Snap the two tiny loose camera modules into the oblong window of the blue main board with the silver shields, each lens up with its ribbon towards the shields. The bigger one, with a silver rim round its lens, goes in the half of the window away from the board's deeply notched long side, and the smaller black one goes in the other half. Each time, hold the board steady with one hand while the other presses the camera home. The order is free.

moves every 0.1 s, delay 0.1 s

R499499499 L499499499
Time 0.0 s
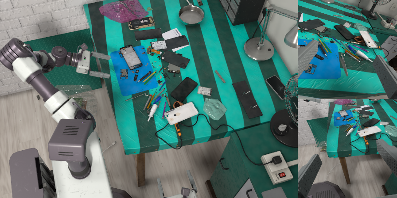C558 R524818366482537591596487524104e524823248 L454834504594535502505492400104e374760462

R499497499 L499497499
R499491499e500491500 L499490499e500491500
R499482499e500483500 L499481499e500482500
R499474499e500476500 L499474499e500475499
R499471499e502474501 L499472499e500474498
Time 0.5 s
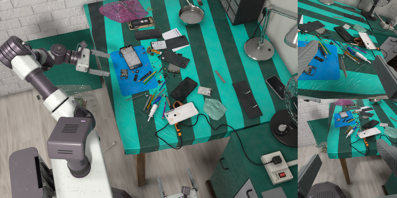C558 R523813366482537591596487524104e524820248 L454829504594535502505492400104e374756462

R500473499e501475501 L500473499e500475499
R500474499e501476500 L500473499e500475499
R499477499e500477500 L500476499e500477500
R499479499e499479499 L499479498e500479501
R499485498e497482498 L499484498e500483504
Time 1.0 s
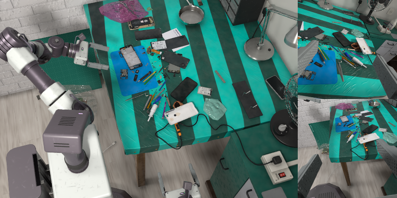C558 R523801366482537591596487524104e525808248 L454817504594535502505491400104e374744461

R499492498
R499498499
hold
hold
hold
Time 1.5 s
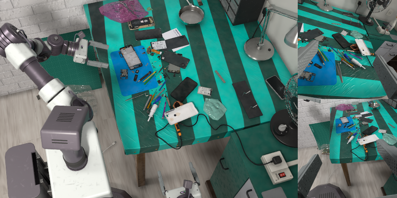C558 R524798366482537591596487524104e524803248 L454814504594535502505492400104e374740462

L501506503499493502460
L503514507497485504460
L506523509496480505460
L507528510496480505460
L507531511496480505463
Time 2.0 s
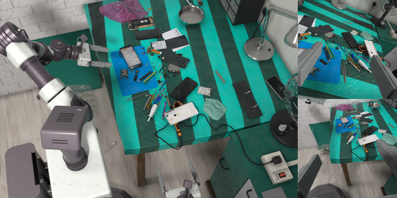C558 R523798366482537591596487524104e524803248 L456821506590540518524489404084e375739462

R499499499 L507532512496480505500
L506532511496480505500
L506532510496480505500
L506531510496480505500
L506531510497480506500
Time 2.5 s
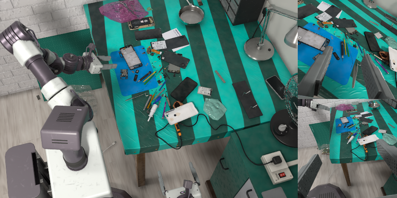C558 R523798366482537591596487524104e524803248 L460837512576549543556486418052e378746470

L506531510497479506500
L506531509496479505500
L505531509496480505500
L505531509496480505500
L504532508496480506500
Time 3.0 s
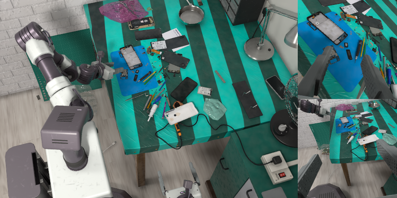C558 R524798366482537591596487524104e524803248 L463853517553558562581488442052e387758481

L505531507496480505500
L504527506497482505500
L503522505497485504500
L502520504497487504500
L501518504498487503500
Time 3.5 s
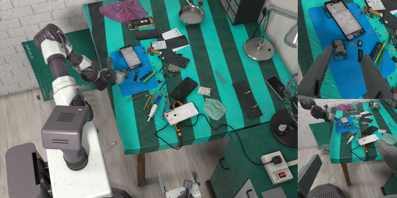C558 R524798366482537591596487524104e524803248 L466866521528566570595493469052e400770490

L500517504498487503500
L500516504498488503500
L499515503497487504500
L498514502497485505500
L497510502497484505500e547528508
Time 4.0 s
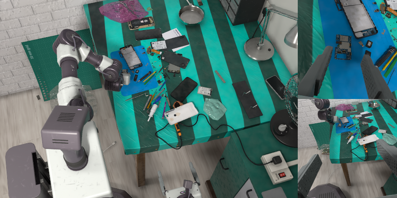C558 R523798366482537591596487524104e524803248 L467874522511569571599496489052e414783495

L497505502498489503500e533514503
Le515505501
L497500499500498501500
hold
L499500499
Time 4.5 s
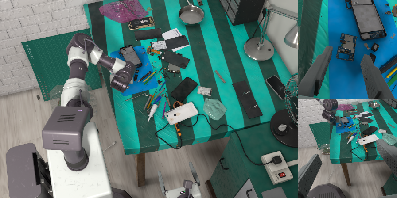C558 R523798366482537591596487524104e524803248 L467876523500571571600499501052e426790496

L499500500500500501497
L499506506
L498514515500499500500
L497518522
L499517521500499499500
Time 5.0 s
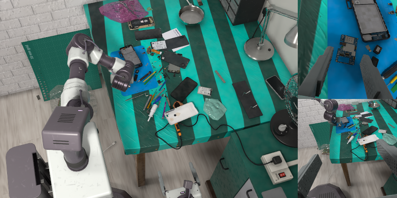C558 R524798365482537591596487524104e524803248 L467880527498571571600501502049e426791496

L500514515
L500510507
L499506501500500500500
L499504498
L500503498
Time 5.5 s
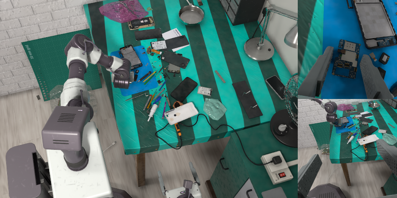C558 R524798366482537591596487524104e524803248 L467886532498571571600500503049e425792496

hold
L500504499
hold
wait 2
L500504499499500500490
hold
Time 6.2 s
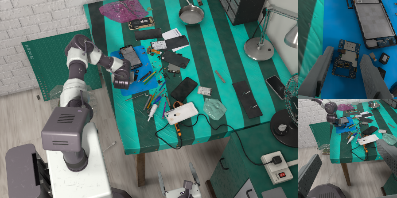C558 R523798365482536591596487524104e524803248 L467886532498570571600500503049e425792496

hold
L499503499498500500493
L499503499
hold
L499503499499500500496
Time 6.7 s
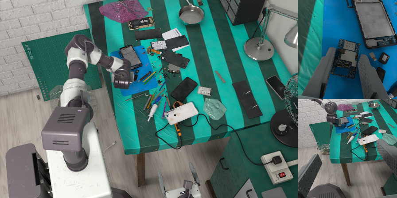C558 R523798365482536591596487524104e524803248 L467886532498570571600500503041e425792496

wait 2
R496505507499498500460 L499496499
R493512514498497500460 L500488498500502500500
R489520522497496500460 L503478493500508500500
R488523525497496500460 L506474486500515500500
R486525527497496500460 L508477477500519500500
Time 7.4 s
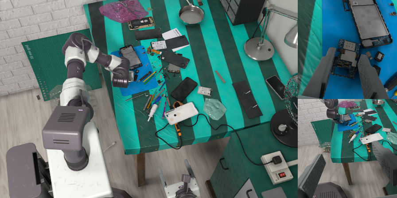C558 R521804372478539589595488528082e528806254 L468881530502571570600500497041e422790496

R486526528497496500460 L509484472500521500500
R486527528497496500460 L510491468500522500500
R487527528497496499464 L511496468500522499500
R487527529498496499500 L511498466500522499500
R487527529497497500500 L510498467500522499500
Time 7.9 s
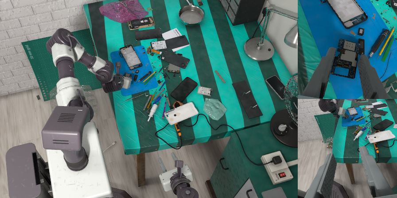C558 R516817387472543586593490536038e536815271 L472876517526571565593501463041e409781494

R487526528497497500500 L510497467500521499500
R487526527497496500500 L510498468500521499500
R487526528497496500500 L510499467500521499500
R488526528497496500500 L509499467501521499500
R487526529497497500500 L509499466501522499500
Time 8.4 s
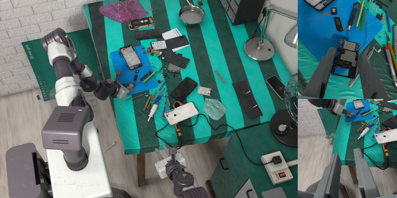C558 R510830402466547581590492542024e538824289 L476876501547571552574500433040e404778493

R487526528498497500500 L509499466501522499500
R487526528498496499500 L508499465500521500500
R488526527497496499500 L508499464500521500500
R487526528497496500500 L508499464500521500500
R487526528497497500500 L508499465500521500500
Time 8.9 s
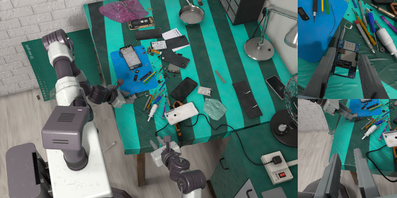C558 R505843416460551576587494549024e536830305 L480876484562571533546500411040e404779493

R487526528497497500500 L507500464500521500500
R488525528498496500500 L506499464499521500500
R488525528498496500500 L506500464499521500500
R487526528497496499500 L506500464500521500500
R488525527497497499500 L505503465500521499500
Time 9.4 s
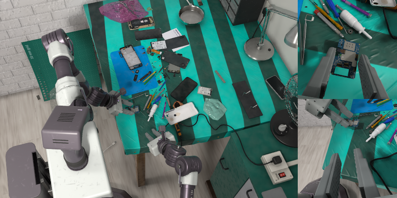C558 R500856431455554571583497555024e533833321 L483876467570571509513500401040e404779492

R489523525497497500500 L505507467500521500500
R491518519497497500500 L503511473500521500500
R493512513498496500500 L502511479500520500500
R496506506 L500507488499513500500
L500502495
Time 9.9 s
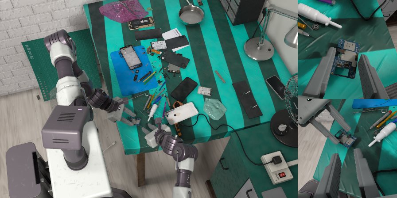C558 R496866442450557565580500561024e529833334 L484880454569571485478500402040e406781493

L499500498
hold
hold
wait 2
R499498499 L499499498
hold
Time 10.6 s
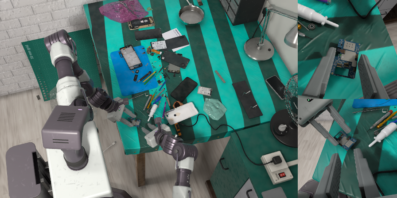C558 R495866442450557565580500561024e529832335 L484881454569571483477500403040e406781493

hold
hold
L500506499
L500512499
L500514499
L500511499
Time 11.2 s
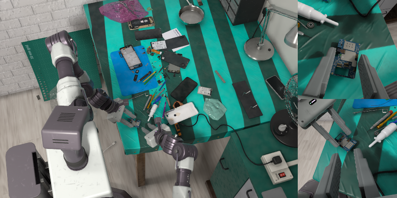C558 R495866442450557565580500561024e529832335 L484883454569571483477500403040e408783494

L500507499
L500504499
L499502499
L499501499
hold
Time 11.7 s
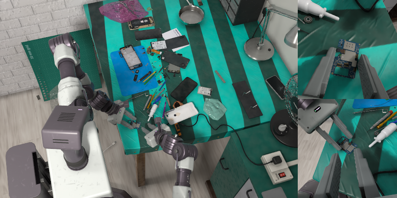C558 R495866442450557565580500561024e529832335 L484887454569571483477500403040e410786494

hold
L499500499500500500510
L499498499
L497496499
L495494500
L490489501
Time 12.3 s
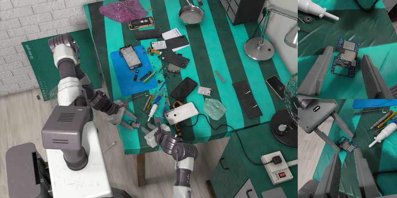C558 R495866442450557565580500561024e529832335 L484886454569571483477500403051e409786494

L487486501
L489489500
hold
hold
R500499499
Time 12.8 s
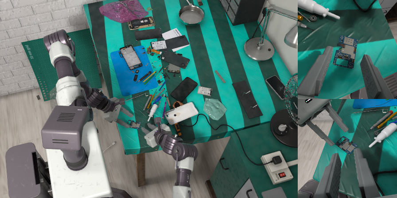C558 R495866442450557565580500561024e529832335 L480882455569571483477500403051e406780493

hold
R500498498 L500493506500497501473
R500497497 L501483520500491502500
R501495496 L503480536500486503500
R502494495 L504487549499484503500
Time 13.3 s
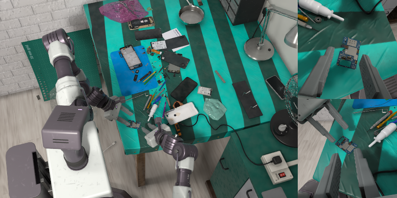C558 R495865442450557565580500561024e529832335 L480880458569571487482499402042e404777492

R503494495 L504496558499484503500
R504493495 L504499561499484502500
R504493495 L504499561499484503500e495499498
R503493494 L504499560499484503500e497502499
R503493494 L504498561499484503500e501503501
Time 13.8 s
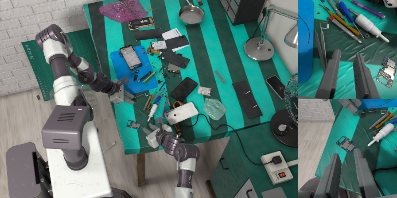C558 R497863440450557565580500561024e531831333 L483877485566575503508497400024e400771491

R503493494 L502500560499484503500
R503492495 L503499560499483503500
R503493494 L503500559500483503500
R503493494 L503499559500484503500
R504493494 L502499560499484503500
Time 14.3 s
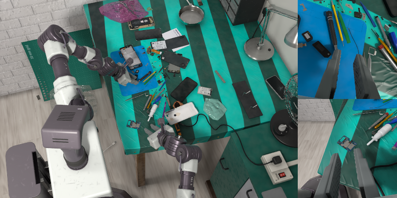C558 R499860437450557565580500561024e532829331 L487877515560578519535496407024e403774492

R503493495 L503499559499484503500
R503493495 L503499559499483504500
R502493494 L502499559500483504500
R503493494 L502499559499483503500
R503493494 L502501558500484503500
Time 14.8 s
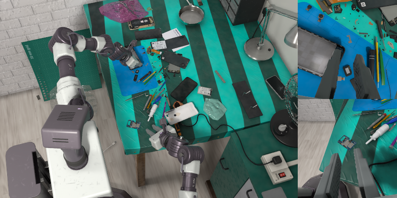C558 R500857435450557565580500561024e534828329 L490877544548582532559497420024e412781495

R503493495 L502504556500484504500
R502494495 L501509547500484504500
R502495496 L500514535499484503500
L499513522500487503500
L499507509
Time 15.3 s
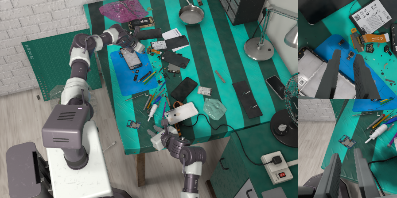C558 R502854433450557565580500561024e535826327 L492881569534584541579498439024e430793496

L499501501501498501500
hold
hold
hold
hold
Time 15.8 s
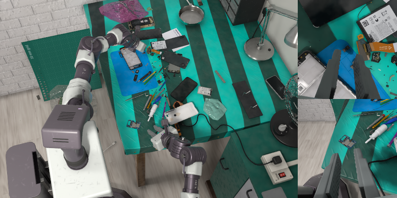C558 R502854433450557565580500561024e536826327 L492883572530585544583500444024e435795496

hold
L500498497
hold
hold
hold
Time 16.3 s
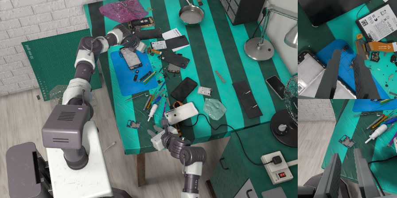C558 R502854433450557565580500561024e536826327 L492883572530585544583500443024e435795496

L499491501505504499500
L499485503510509499500
L498484504513513499500
L499490503511515499500
L498496503508517500500
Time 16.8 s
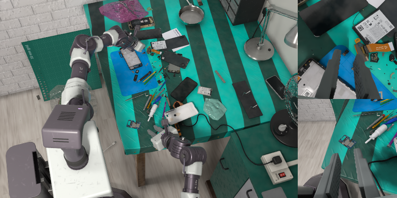C558 R502854433450557565579500561024e536826327 L492879573537579549575506434024e429793496

L499499502505518501500
R500499499 L498501501501518502500
L497503500497517503500
L497505499494517504500
L497508498492516503500e548519498
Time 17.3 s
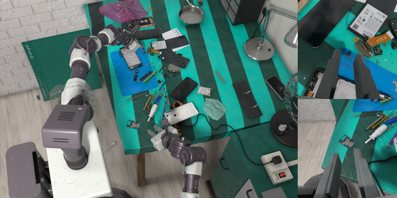C558 R502854433450557565580500561024e536826327 L491880575548579539552510415024e428794496

L497509497491512502500e561529492
Re498501504 L500500497494509502500e555533488
L502496496497506502500
L500495495499504501500
hold
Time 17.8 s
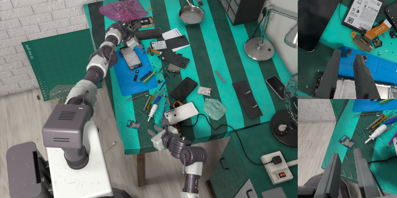C558 R502854433450557565580500561024e535827328 L491882575550584522536503407024e449805492

hold
hold
hold
hold
hold
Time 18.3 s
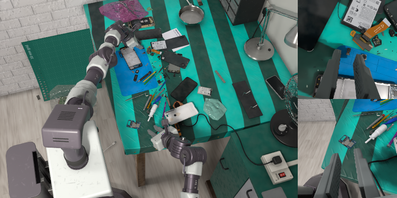C558 R502854433450557565580500561024e535827328 L491883575550584521536503407024e449806491

hold
Re501501504 L499497497e504502500
R499498499e502503505 Le507503501
Re503505505 Le510506501
Re504505506 Le512508500
Re505507506 L499497495e514510499
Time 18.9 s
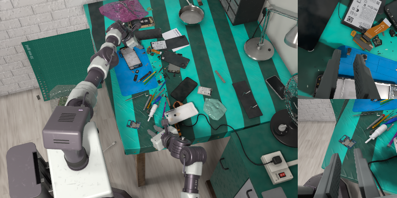C558 R502853433450557565580500561024e536828328 L491882575550584522536503407024e451807492

Re505508506 Le514511500
Re506508507 Le510510501
Re506509507 Le505507503
Re506509508 Le501505504
Re505509508 Le500504504
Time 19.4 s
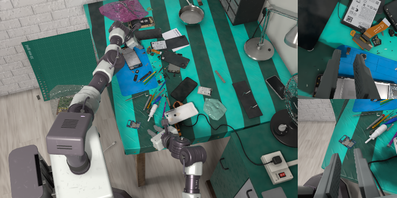C558 R502853433450557565580500561024e538832330 L491882574550584522536503407024e458812491

Re505508507 Le499505504
R500499499500500500500e504507507 Le498505503
Re504506507 Le498506503
R499499499e503505506 Le498505502
Re502504505 L499499497e498505502
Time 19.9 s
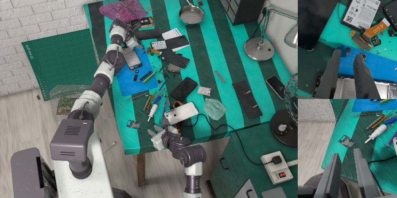C558 R502853433450557565580500561024e541837332 L491882574550584521536503407024e458814493

R499500499 Le499504501
L500500497
hold
L500499498
hold
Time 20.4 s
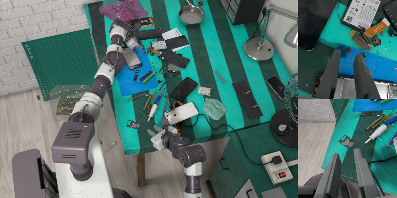C558 R502853433450557565580500561024e542838333 L491882574550584521536503407024e459816493

hold
hold
L504501500500501499491
L509504500499503498500
L510506500499503498500
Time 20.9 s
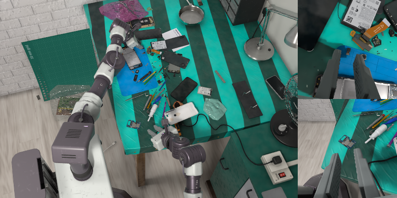C558 R502854433450557565580500561024e542838333 L491883575550584521535502406024e457816493

L508505499499503498500
L504502498
R500499498
L500498497
hold
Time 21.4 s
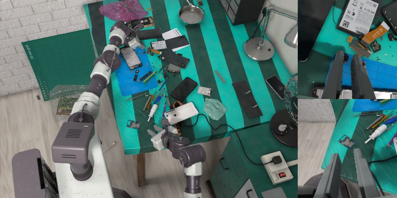C558 R502854433450557565580500561024e542838333 L495885575553583517531500405015e453816495

hold
hold
hold
L498497495e496498500
hold
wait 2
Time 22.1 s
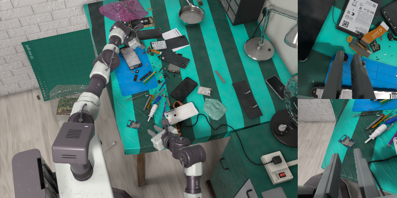C558 R502854433450557565580500561024e542839333 L495885575553583518532500405015e451815495

hold
L500501498500499500500
L501502499500498500500e499503500
L502503499500497500500e498502500
L501502499e497502500
L502503499
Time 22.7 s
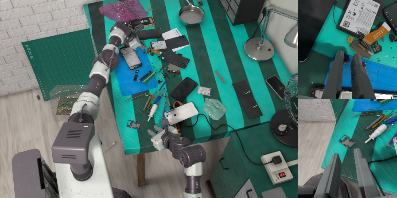C558 R502854433450557565580500561024e542838333 L495886576553583518534500406015e451816495

L502504499
L503503498
L501501497
hold
hold
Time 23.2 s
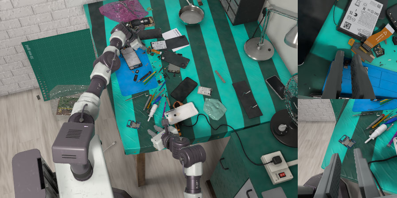C558 R502854433450557565580500561024e542839333 L497888576552583519534500406014e452818495

L499499497500499500491
hold
L500499497500500500500
L500498496
hold
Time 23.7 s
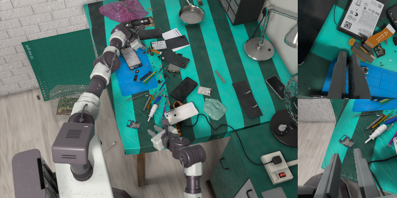C558 R502854433450557565580500561024e542839333 L497888576552583519535500406007e452818495

hold
hold
hold
L499492497
L499485497500498500500
L500476495498492500500
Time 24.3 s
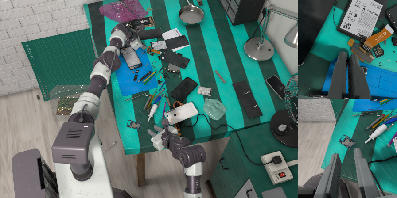C558 R502854433450557565580500561024e542839333 L497887576552583519535500406006e452818495

L501473490496485501500e492472503
L502480483494481502500e473476505
L503487478493480502500
L502493477494480502500
L503495478495479501500
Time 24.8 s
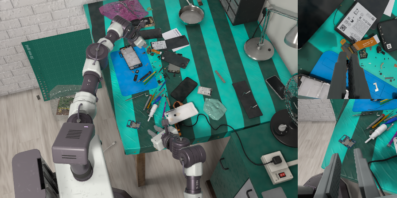C558 R502854433450557565580500561024e542839333 L498878571545586526559494419006e442808497

L504498476495479501500
L504499475495480501500
L502499475495480501500
L501499474495479500500
L500499472495479500500
